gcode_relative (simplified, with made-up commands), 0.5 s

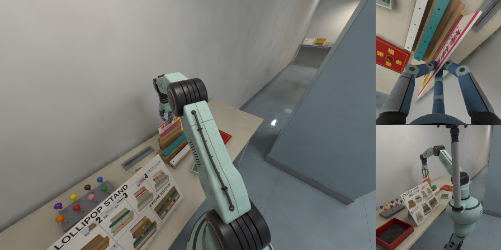R 567 -271 250, -1 -8 -100, 100 7 -2, 0, tips 0 -10 147, 6 4 146, -5 4 147. Base. Camera 26 146 760, 52 -58 -63, -75 -67 0

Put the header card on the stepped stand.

G91 G1 X-0.6 Y2.9 Z-8.6 A0.7 B-0.1 C0.0 S2.5
